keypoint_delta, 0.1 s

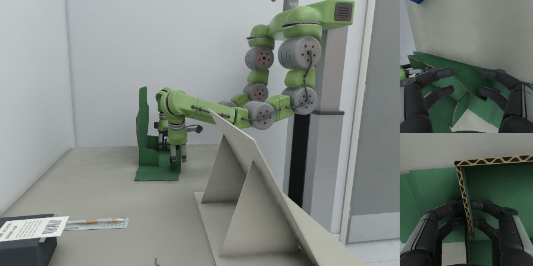R -162 359 1367, -2 100 -1, 1 -1 -100, 0, tips 18 -1 135, 18 12 135, -18 7 136, -18 -7 136. L -76 298 1094, 1 82 58, 8 57 -82, 44, tips 18 30 131, 18 -29 130, -18 -30 131, -18 30 131. Base. Camera 364, 0 20 98, 100 -1 0

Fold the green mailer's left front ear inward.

R502520501505500503505500503t500508495i500493501m500492498r500509498 L476501513490502494493497502t500501501i500500500m500500500r500500499 B500500500
